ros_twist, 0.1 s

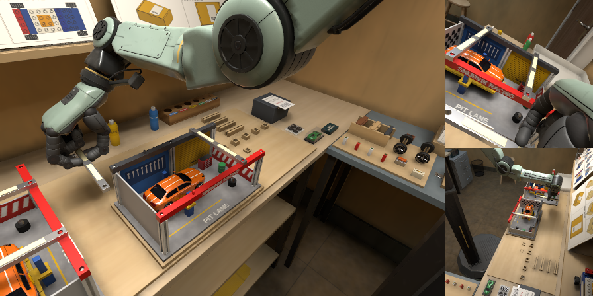R 583 -272 938, -7 9 -99, 78 63 0, 2, tips 23 40 129, 25 68 131, 8 54 76, -14 51 67. Base. Camera 326 148 1292, -6 -82 -57, -100 2 8

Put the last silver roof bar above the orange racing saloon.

twist: {linear: {x: -0.064, y: -0.001, z: 0.064}, angular: {x: 0.00, y: 0.00, z: 0.09}}
gripper: {position: 0.000}
thumb: {thumb_x: 0.000, thumb_y: 0.000, thumb_z: 0.000}
index: {index_x: 0.000, index_y: 0.000, index_z: 0.000}
middle: {middle_x: 0.000, middle_y: 0.000, middle_z: 0.000}
ring: {ring_x: 0.000, ring_y: 0.000, ring_z: 0.000}
cmd_vel: {linear: {x: 0.000, y: 0.000}, angular: {z: 0.00}}
